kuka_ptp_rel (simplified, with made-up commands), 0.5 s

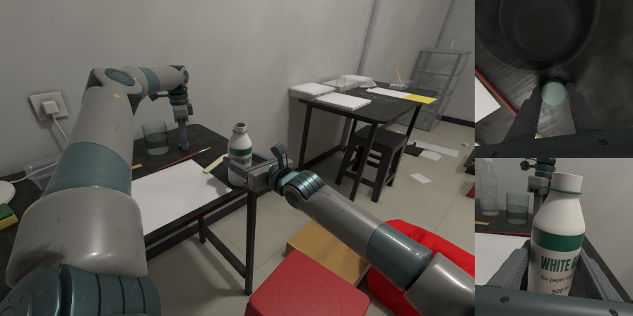R joints 74 -23 -84 66 -121 14 13, 514 550 79, 10 98 -15, 99 -10 0, 68. L joints -50 114 23 41 122 -83 -60, 490 849 16, 0 0 -100, 41 91 0, 40. Torso joints 428. Camera 112 74 438, 56 66 -50, 77 -64 0

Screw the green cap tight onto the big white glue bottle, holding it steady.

R: PTP_REL {A1 0.09, A2 0.10, A3 -0.08, A4 0.03, A5 0.20, A6 -0.09, A7 -0.07}
R: GRIP(58.7)
L: PTP_REL {A1 8.47, A2 0.74, A3 -3.63, A4 5.33, A5 -1.93, A6 -2.49, A7 23.56}
L: GRIP(30.1)
